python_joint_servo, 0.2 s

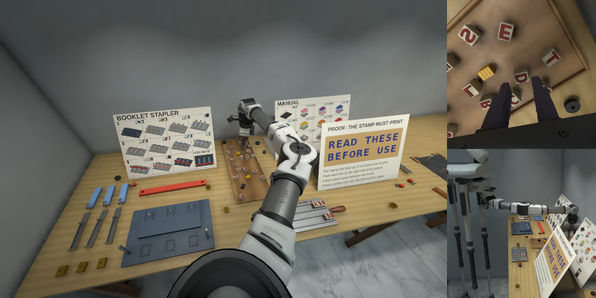R joints 33 90 -94 58 -88 86 -57, 901 -50 853, 0 -1 -100, 99 -14 0, 28. Torso joints 624. Base. Camera 252 7 1421, 72 6 -69, 8 -100 0
arm.servo_j([0.580, 1.565, -1.647, 1.019, -1.544, 1.506, -0.991])
arm.gripper.move(0.028)
torso.move(0.624)
base.move(0.000, 0.000, 0.000)

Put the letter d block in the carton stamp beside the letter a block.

arm.servo_j([0.575, 1.564, -1.647, 1.009, -1.543, 1.507, -0.988])
